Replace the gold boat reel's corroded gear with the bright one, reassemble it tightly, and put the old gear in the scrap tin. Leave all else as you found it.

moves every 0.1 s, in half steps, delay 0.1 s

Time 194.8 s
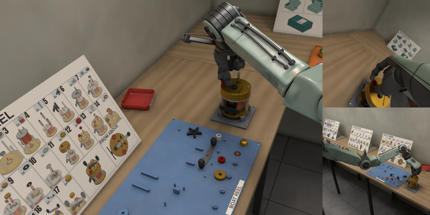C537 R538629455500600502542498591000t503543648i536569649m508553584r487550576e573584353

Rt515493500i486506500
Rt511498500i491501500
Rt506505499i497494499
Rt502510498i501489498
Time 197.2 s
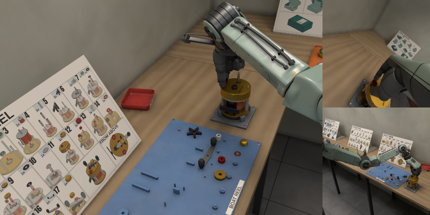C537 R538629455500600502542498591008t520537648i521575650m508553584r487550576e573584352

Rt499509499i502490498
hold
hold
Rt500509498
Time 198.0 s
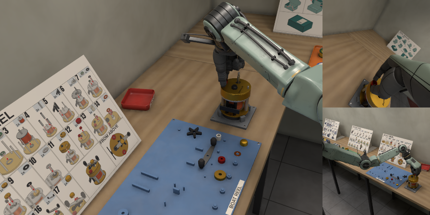C537 R538629455500600502542498591004t518539649i522572650m508553584r487550576e573584353

hold
Rt502507498i501493498
Rt502501499i500499499
Rt501496500i500504500
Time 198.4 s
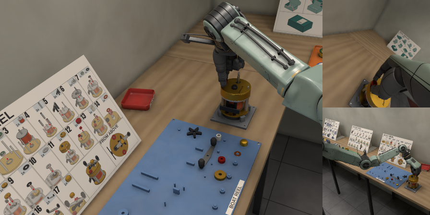C537 R537629455500600502542498591005t518539648i522572650m508553584r487550576e573584352

Rt500495500i500505500
hold
hold
hold
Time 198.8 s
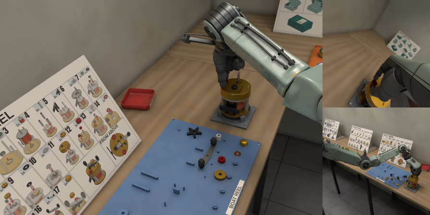C537 R538629455500600502542498591012t518534648i522577650m508553584r487550576e573584352

hold
Ri499500500m500500502
Rt501500500i498501500m500499505r500499503
Rr500499504
Rt501501500i499499500m500500503r500499503
Rt501504500i501495500
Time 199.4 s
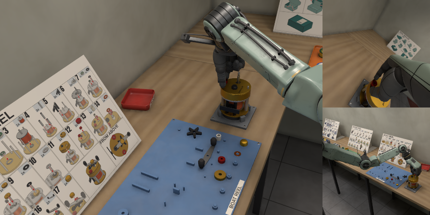C537 R538629455500600502542498591012t519534648i520578650m508552588r487549579e573584352

R500500500500502500500
Ri500495500
R500500500500498498500t500503500i500495500
R500500500500484498500t500499500i500499499
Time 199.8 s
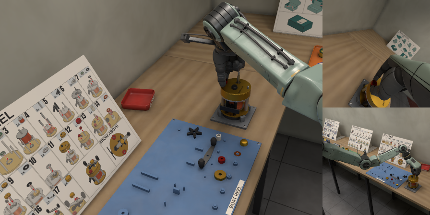C537 R538629455500600502543498590007t519537648i521574650m508553589r487549580e573583353

R500500500500474500500t501503499i501496498m500500499r500500499
R502500500500470502500t501506498i501494497m500500496r500500496
R502500500500468502500i501494499
R500500500500468500500t500506499m500500496r500500496
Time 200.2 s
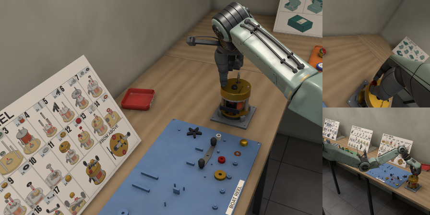C537 R538629456501600502524498597005t520538648i521572649m508553587r487549577e576587351

R500500500500468500500m500500496r500500497
R500500500500468502500t500506499i501494498m500500496r500500497
R502500500500470502500i501493498m500500496r500501497
R500498502500470500500
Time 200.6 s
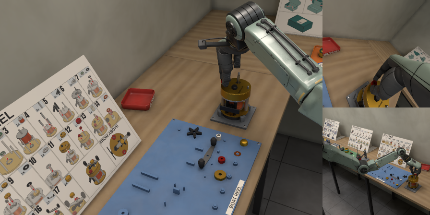C537 R538629456500600502499498600005t519538648i522572650m508553582r487549573e581591350

R500498500500472500500t501507498m500500496r500501497
R500500500500484502500
Rm500500497r500501497
hold
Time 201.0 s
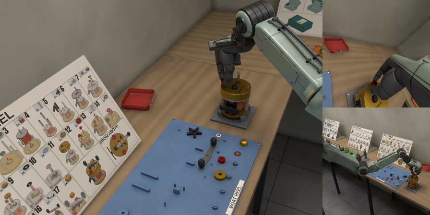C537 R538629456500600502483498599005t520538648i522572650m508553578r487550570e584592350

hold
R500480500m500501499r500501499
R500462496
R499452486500502500500
R499458468500506500500
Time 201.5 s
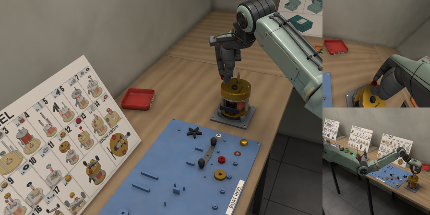C537 R538625456499600502484498599005t520538648i522572650m508554576r487551568e584591351

R497478435500514498500
R496504407500520498500
R495526397498522500500
R496544403498522500500
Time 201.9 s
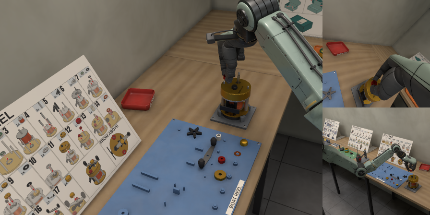C537 R537620442500600503493497600005t520538648i522572650m508554576r487552567e583598342

R499564415498522498500
R500578428498520498500
R498590441498516500500
R497592455498512500500
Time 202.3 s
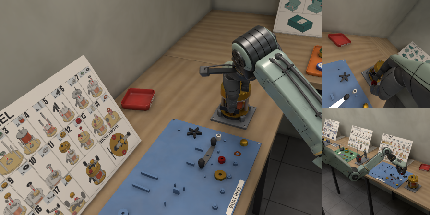C537 R537632423500600503510497600005t520538648i522572650m508554576r487552567e585609326

R499582472
R501566486498504500500
R501550494
R498536498
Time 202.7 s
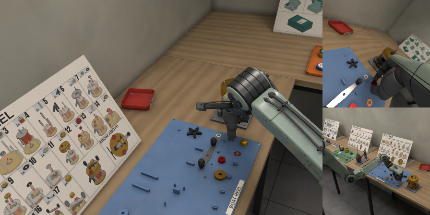C537 R537650416500600502516498599005t520538648i522572650m508554576r487552567e588614319

R498520500
R500506500
hold
hold
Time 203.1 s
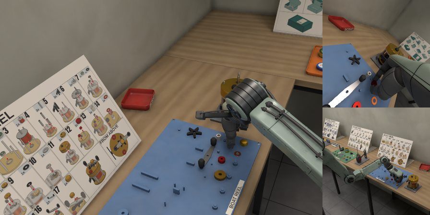C537 R536655416500600502516498599006t520538648i522572650m508554576r487552567e588614318

Rt500505499i500495499
Rt500502500i500498500
Rt500499500i500501500
hold
Rt500499500i500501500
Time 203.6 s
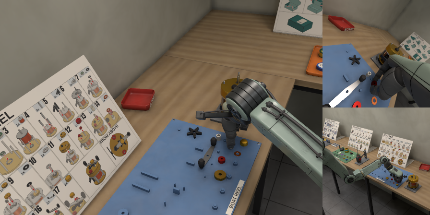C537 R536655416500600502516498599006t519537648i521572650m508554576r487552567e588614318

Rt500499500i500502500
Rt500497500i499504500
Rt500495500i499506500
hold
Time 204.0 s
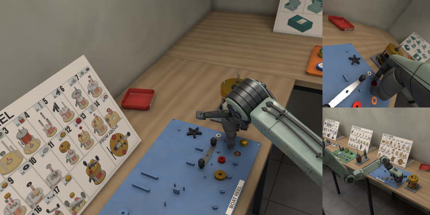C537 R536655416500600502516498599009t519536648i521574650m508554576r487552567e588614318

Rt501495500i500504500
R500498500t500497500
R500484500i500502500
R502466504i499502500m499498514r500497512
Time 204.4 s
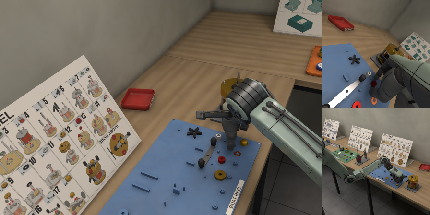C537 R537655416500600501516499599016t520531648i521579650m508554576r487552567e589614318

R504458517t500502500i500499500
R507460527t500506499i500494499m500500508r500498507
R507470527t500502500i500499500m500501503r500500503
R506482521t500501500i500499500r500500501
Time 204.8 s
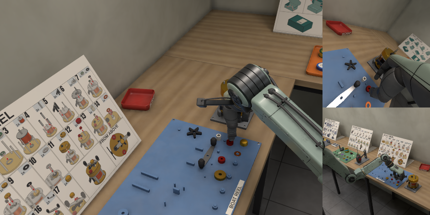C537 R537647419500600502516499599013t520533648i521578650m508552588r487548578e587612321

R503492510t500498501i500503501
hold
hold
hold
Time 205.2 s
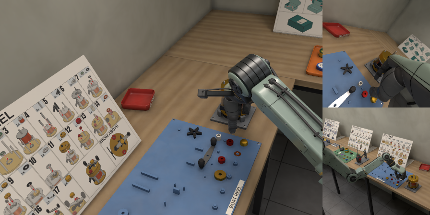C537 R538645422500600501516499599014t520532648i521579650m508552589r487548579e587611324

Ri499501500
Rt500496501i500507501m500500505
Rt500486502i501520502m499505524
Rt500470502i505531502m498530550
Rt501466500i506529500m499556553
Rt500470497i507522497m502565532
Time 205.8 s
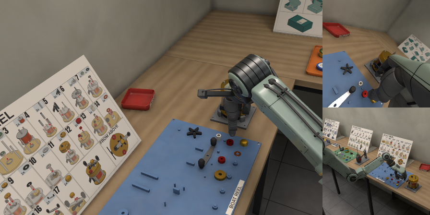C537 R538645422500600501516499599043t519518651i522600653m507558618r487548579e587611324

Rt500483496i506514496m502537509
R500498504502500500500m502522500
Rm502517499
Rm502519498
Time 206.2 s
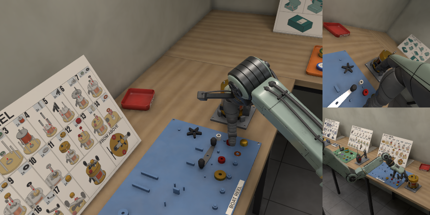C537 R538645421500600502516498599106t520489648i529619651m507609652r487548579e587612323

Rm502521497
Rm501523496
R503492510t500508501i500501499m500510497
R503474510i500499499m499505498
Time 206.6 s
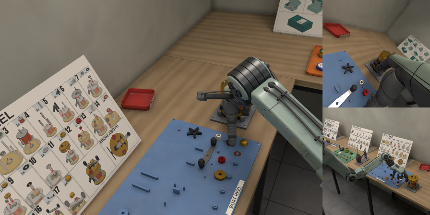C537 R538645421500600503516497599110t520487647i530620651m509613652r487548579e587612322

R503452510t500506501i501500499m499503498
R503434510498498500500i501502498
R503422508498494500500i501504498m500505499
R501406506498490500500i500505497
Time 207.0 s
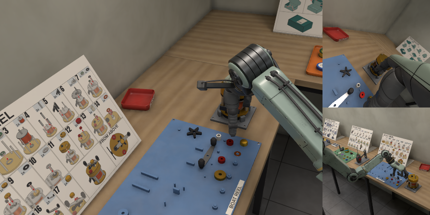C537 R538636421500600502516498599099t520495648i530614652m508612651r487548579e585610325

R501404506498486500500i500508498
R503416512498478500500i500501498
R506440521498470500500i500499499
R505472527498466500500
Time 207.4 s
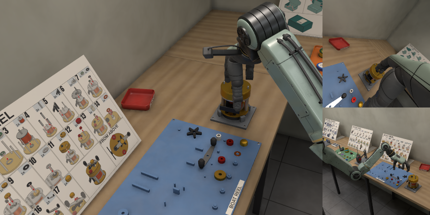C537 R538616423500600502504498600104t520495649i530620651m508617650r487548579e583606332

R509494531500464500500
R511500533500464500500
R509500533500464500500
R509500531500464502500
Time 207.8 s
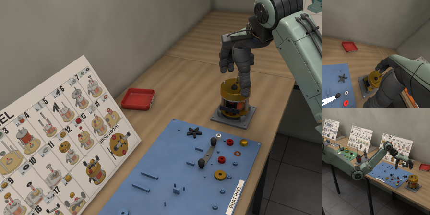C537 R540613429501600501480499598103t520495649i530617650m508617650r487548579e586603338

R509500531500464502500
R509500533500464502500
R509500531500464500500
R509498533500464500500
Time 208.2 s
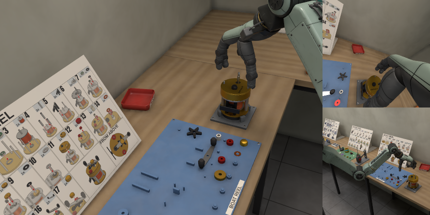C537 R542613437500600501450500587103t520495649i530617650m508617650r487548579e590599345

R509500531500464502500
R511500531500464502500
R511500531500466500500
R509500533500466500500
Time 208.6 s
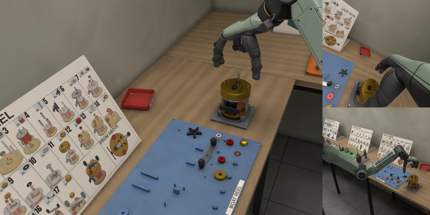C537 R544613444500600501428500569103t520495649i530617650m508617650r487548579e593593353

R507506529500468502500
R506520521500476502500
R505534513500486500500
R501546506
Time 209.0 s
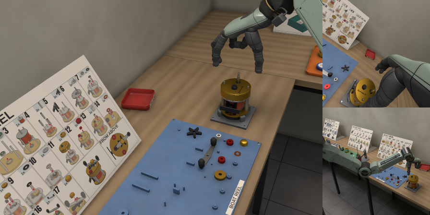C537 R545615450500600500413500550103t520495649i530617650m508617650r487548579e595585361

R500554500
R500558498
R500552500
R500544500
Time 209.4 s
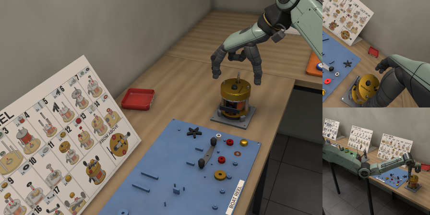C537 R546626451500600500412500548103t520495649i530617650m508617650r487548579e596587360

R500534500
hold
hold
hold
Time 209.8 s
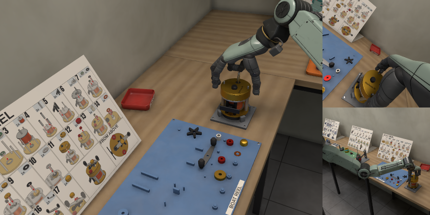C537 R546634451500600500412500548103t520495649i530617650m508617650r487548579e596588359

R500500498500498500500
hold
hold
Rt500504500i500497500m500497500
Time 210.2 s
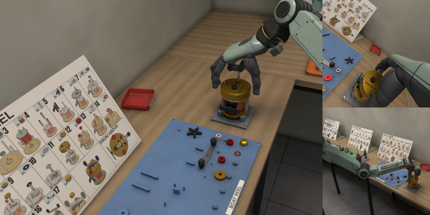C537 R546634451500600500412500547103t520495649i530617650m508617650r487548579e596588359

Rt500507500i500493500m500494500
Rt500510500i500491500m500491500
Rt499510500i500490500m500490500
Rt499511500i500490500m500489500
Rt500502500i500499500m500499500
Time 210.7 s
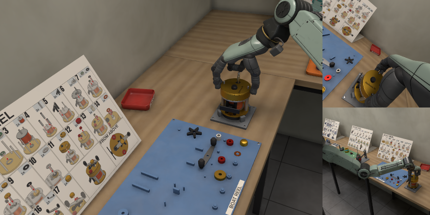C537 R546634451500600500412500547085t520504649i530608650m508609650r487548579e596588359

Rt500508501i500498501m500498500r500500499
Rt501515501i500495501m500496500r500500496
Rt501518500i499492500m500493499
Rr500500496
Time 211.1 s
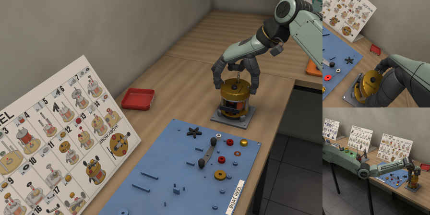C537 R546633451500600500412500547083t520505649i531608650m508608650r487548577e596588359

Rr500500497
Rr500500497
Rr500501497
R500492502
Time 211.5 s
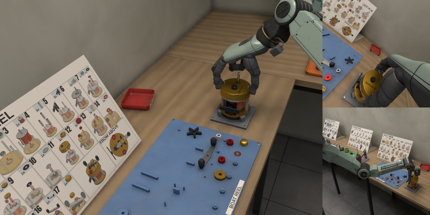C537 R546634451500600500412500547083t520506649i531608650m508608650r487549573e596588359

R500470502r500501497
R500450500
R500444500t500516500r500501497
R498442498
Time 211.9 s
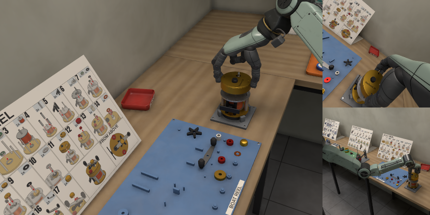C537 R546626451500600500412500547083t520506649i531608650m508608650r487550569e596587359

R496440498
R481450486r500501499
R454472459
R430492436
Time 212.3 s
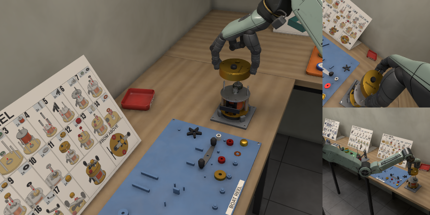C537 R542615449500600501412500547083t520506649i531608650m508608650r487551567e595585361

R419500427500502500500
R419500427
R421500429
R421500429
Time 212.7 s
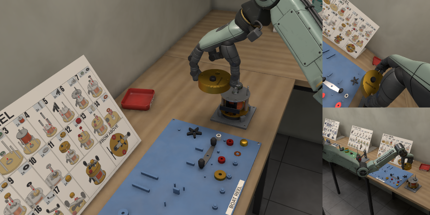C537 R525614433500600501412500548083t520506649i531608650m508608650r487551567e587592352

R419500429
R419500427
R419500427
R421500429
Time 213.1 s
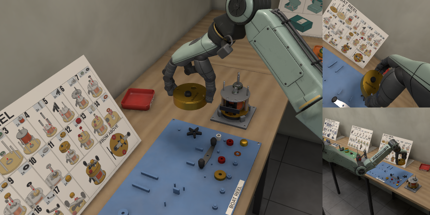C537 R507615416500600501412500548083t520506649i531608650m508608650r487551567e579596343

R423506429
R432526438
R458564463
R482592484
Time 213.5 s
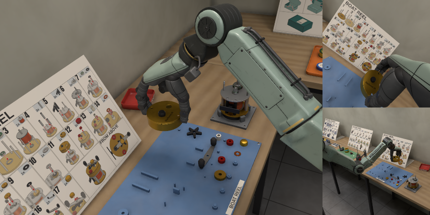C537 R491619402500600501412500548083t520506649i531608650m508608650r487551567e572598335

R496598496500502502500
R500588500
R502572500500500502500
R502558500
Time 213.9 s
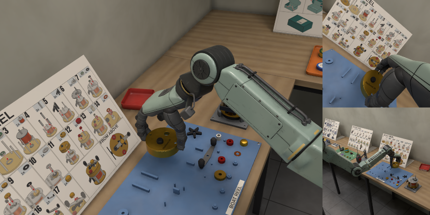C537 R490640401500600500413500549083t520506649i531608650m508608650r487551567e574603329

R504550502
R502546502
R502540500
R500530498
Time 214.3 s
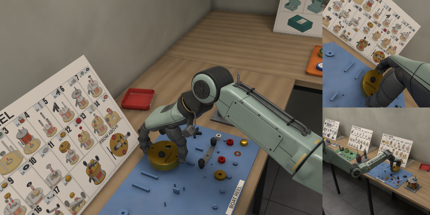C537 R490651401500600500413500549083t520506649i531608650m508608650r487551567e576605328

R500514500
R500502500
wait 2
Rt500509500i500495500m500496500
Rt500502500i500499500m500499500
Rt500499500i500501500m500501500
hold
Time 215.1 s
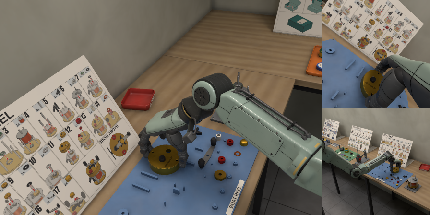C537 R490654401500600500413500549086t520504649i531609650m508609650r487551567e576605327

Rt500499500i500501500m500501500
Ri500501500m500501500
Rt500496500i500504500m500504500
hold
Ri500502500m500502500r500499502
Rr500499506
R502494500r500499506
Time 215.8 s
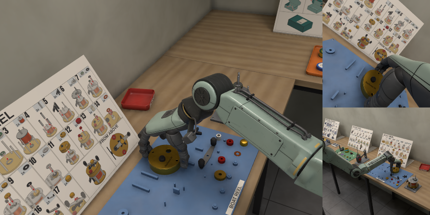C537 R490654401500600500413500549094t520500649i531613650m508613650r487551568e576605327

R504480502r500499507
R507468507r500499506
R515466514r500499505
R520470518r500499503
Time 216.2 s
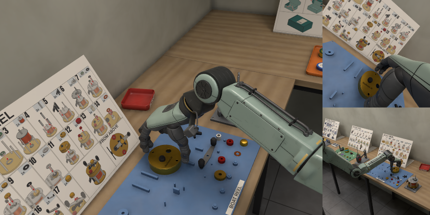C537 R491649402499600500413499549094t520500649i531613650m508613650r487549577e577605328

R518480516
R513488511
R506496505500500498500r500500501
hold
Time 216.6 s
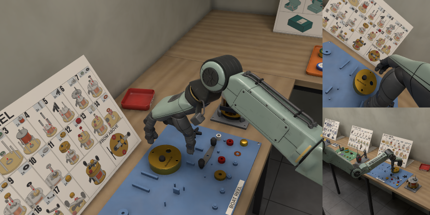C537 R495645405500600500413500549094t520500649i531613650m508613650r487548579e578604330

R500500500
hold
Rm500499500
Rt500498500i498503500m499488499
Rt500494500i494507500m498463485
